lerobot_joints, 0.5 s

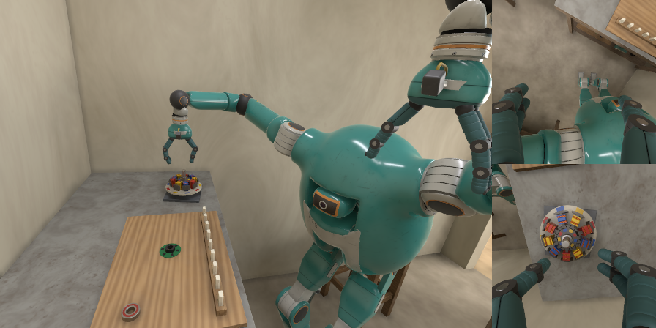R joints 121 123 -92 102 105 -92 29, 369 -552 949, 0 1 -100, 91 -42 0, 70, tips 0 -44 145, 12 43 147, -12 43 147. L joints 156 86 -71 115 -39 115 -13, 301 219 1180, 0 0 -100, 0 -100 0, 126, tips 0 75 145, 12 -74 147, -12 -74 147. Torso joints 382. Base. Camera 736 333 1286, -59 -73 -34, -80 60 8
{"right_j1.pos": 120.6, "right_j2.pos": 123.2, "right_j3.pos": -92.2, "right_j4.pos": 102.0, "right_j5.pos": 105.0, "right_j6.pos": -91.6, "right_j7.pos": 29.1, "right_grip.pos": 55, "right_thumb_x.pos": 0.0, "right_thumb_y.pos": -43.7, "right_thumb_z.pos": 145.2, "right_index_x.pos": 11.5, "right_index_y.pos": 42.8, "right_index_z.pos": 146.9, "right_middle_x.pos": -11.5, "right_middle_y.pos": 42.9, "right_middle_z.pos": 146.7, "left_j1.pos": 156.1, "left_j2.pos": 85.6, "left_j3.pos": -71.2, "left_j4.pos": 114.5, "left_j5.pos": -38.7, "left_j6.pos": 115.0, "left_j7.pos": -13.1, "left_grip.pos": 100, "left_thumb_x.pos": 0.0, "left_thumb_y.pos": 75.1, "left_thumb_z.pos": 145.4, "left_index_x.pos": 11.5, "left_index_y.pos": -74.1, "left_index_z.pos": 146.5, "left_middle_x.pos": -11.5, "left_middle_y.pos": -74.1, "left_middle_z.pos": 146.5, "t1.pos": 381.9, "forward.pos": 0.0, "left.pos": 0.0, "turn_left.pos": 0.0}

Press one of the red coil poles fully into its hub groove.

{"right_j1.pos": 123.6, "right_j2.pos": 123.8, "right_j3.pos": -93.5, "right_j4.pos": 106.7, "right_j5.pos": 104.7, "right_j6.pos": -92.3, "right_j7.pos": 33.6, "right_grip.pos": 55, "right_thumb_x.pos": 0.0, "right_thumb_y.pos": -43.9, "right_thumb_z.pos": 145.2, "right_index_x.pos": 11.5, "right_index_y.pos": 43.1, "right_index_z.pos": 146.8, "right_middle_x.pos": -11.5, "right_middle_y.pos": 43.6, "right_middle_z.pos": 146.2, "left_j1.pos": 156.1, "left_j2.pos": 85.6, "left_j3.pos": -71.2, "left_j4.pos": 114.5, "left_j5.pos": -38.7, "left_j6.pos": 115.0, "left_j7.pos": -13.1, "left_grip.pos": 100, "left_thumb_x.pos": 0.0, "left_thumb_y.pos": 75.1, "left_thumb_z.pos": 145.4, "left_index_x.pos": 11.5, "left_index_y.pos": -74.1, "left_index_z.pos": 146.5, "left_middle_x.pos": -11.5, "left_middle_y.pos": -74.1, "left_middle_z.pos": 146.5, "t1.pos": 381.9, "forward.pos": 0.2, "left.pos": 0.0, "turn_left.pos": 0.0}
